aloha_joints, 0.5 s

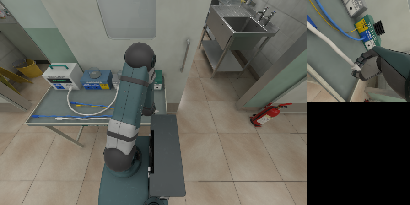R joints 107 42 140 -41 -28, -61 -383 91, -30 -1 -95, 9 -100 -2, 16, tips 15 32 124, 24 62 126, 6 63 124. Torso joints 763. Base. Head -90 54. Camera -60 101 885, 0 -58 -81, -100 0 0
[1.870, 0.740, 2.435, -0.719, -0.490, 0.17, 0.015, 0.032, 0.124, 0.024, 0.062, 0.126, 0.006, 0.063, 0.124, 0.763, 0.000, 0.000, 0.000, -1.570, 0.949]

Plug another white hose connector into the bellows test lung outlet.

[1.826, 0.685, 2.263, -0.395, -0.815, 0.00, 0.017, 0.052, 0.117, 0.022, 0.050, 0.122, 0.006, 0.055, 0.121, 0.763, 0.000, 0.000, 0.000, -1.567, 0.949]
